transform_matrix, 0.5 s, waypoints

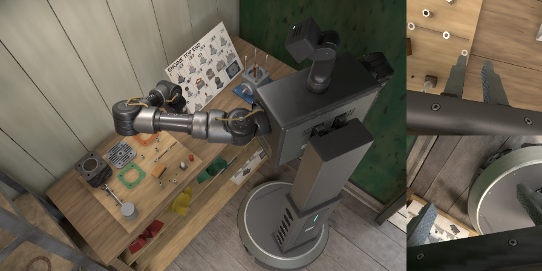R 107 -323 538, 0 0 -100, -97 26 0, 110. L 414 420 1016, 19 9 -98, 41 -91 0, 22. Base. Camera -473 530 2332, 51 -13 -85, -39 -91 -9
right matrix: -0.259 -0.966 -0.001 0.107 -0.966 0.259 -0.001 -0.323 0.001 0.001 -1.000 0.538; gripper: 0.110
left matrix: 0.891 0.413 0.188 0.414 0.404 -0.911 0.090 0.420 0.209 -0.004 -0.978 1.016; gripper: 0.022
base: 0.000 0.000 0.000

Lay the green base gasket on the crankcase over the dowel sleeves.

right matrix: -0.259 -0.966 -0.001 0.107 -0.966 0.259 -0.001 -0.323 0.002 0.000 -1.000 0.538
left matrix: 0.905 0.405 0.128 0.409 0.401 -0.914 0.057 0.519 0.140 -0.001 -0.990 0.991; gripper: 0.092
